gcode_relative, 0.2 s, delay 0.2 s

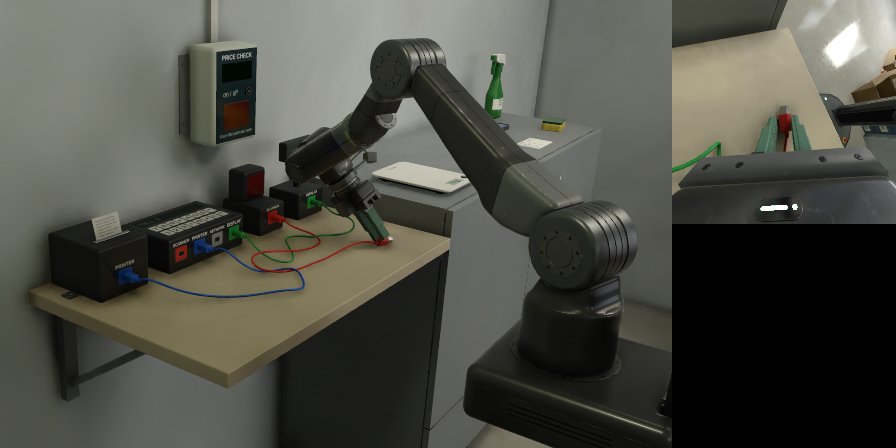R 571 -308 25, -54 -27 -80, -82 37 43, 20. Camera -220 1129 616, 50 -80 -33, -84 -55 5

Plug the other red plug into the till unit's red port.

G91 G1 X-3.0 Y1.2 Z-0.5 A-1.1 B-2.9 C0.1 S18.7
